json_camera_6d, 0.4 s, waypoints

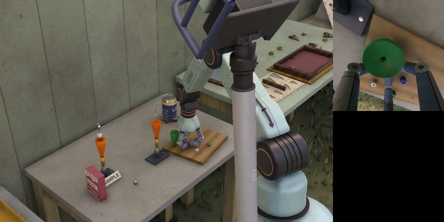R 89 141 1872, 2 85 52, 63 -41 65, 11, tips 0 -14 132, 12 6 132, -12 7 132. Base. Camera 1119, -2 -85 -52
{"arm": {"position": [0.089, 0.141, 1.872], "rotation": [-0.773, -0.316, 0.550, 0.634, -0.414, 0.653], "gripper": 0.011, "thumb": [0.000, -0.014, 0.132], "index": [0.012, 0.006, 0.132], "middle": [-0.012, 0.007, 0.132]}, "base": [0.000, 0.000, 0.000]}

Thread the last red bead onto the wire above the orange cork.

{"arm": {"position": [0.075, 0.083, 1.830], "rotation": [-0.773, -0.317, 0.550, 0.634, -0.415, 0.653], "gripper": 0.000, "thumb": [0.000, -0.012, 0.131], "index": [0.007, 0.004, 0.130], "middle": [-0.009, 0.005, 0.130]}, "base": [-0.001, 0.000, 0.000]}
